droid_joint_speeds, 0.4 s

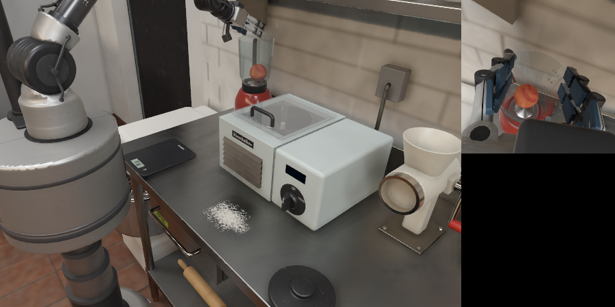R joints -9 40 85 -1 -6 1, 789 120 393, 86 14 -49, 16 -99 0, 73. Torso joints 259. Camera -129 -912 687, 53 67 -52, 79 -62 0

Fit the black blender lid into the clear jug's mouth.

[0.14, -0.49, 0.86, 0.03, -0.41, -0.02, 0.39, 0.000]
